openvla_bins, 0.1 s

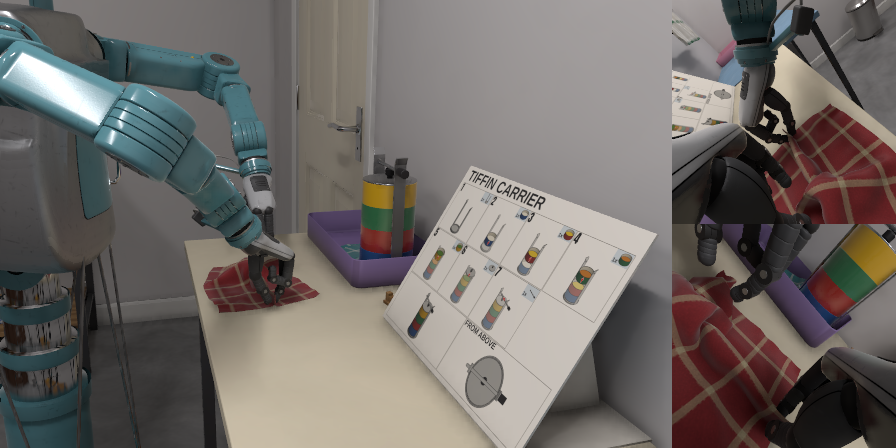R -117 132 1137, -3 96 27, 84 -12 53, 0, tips 16 40 122, 16 55 124, 7 45 63. L -156 40 1253, -3 96 28, -43 -27 86, 18, tips 15 -24 124, 16 -70 125, 6 -43 74. Base. Camera 1232, 2 -96 -27

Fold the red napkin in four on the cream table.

129 129 125 128 128 128 0 128 128 128 128 128 128 128 128 128 125 122 130 131 115 126 53 128 128 128 128 128 128 128 128 128 128 128 128
